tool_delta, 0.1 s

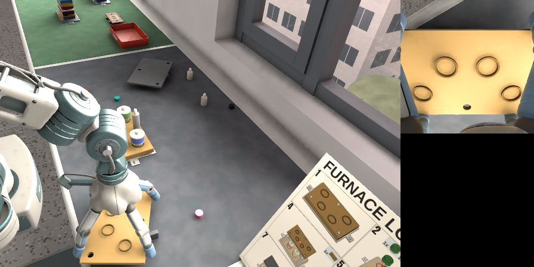R -141 636 428, 0 100 0, 68 0 73, 160, tips 0 -104 150, 105 0 150, 0 104 151, -105 0 151. Base. Camera 667, 4 64 76, 100 -6 0

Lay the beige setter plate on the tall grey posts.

R500501493500500500500t500510505i483500507m500484507r520500508 B500500500
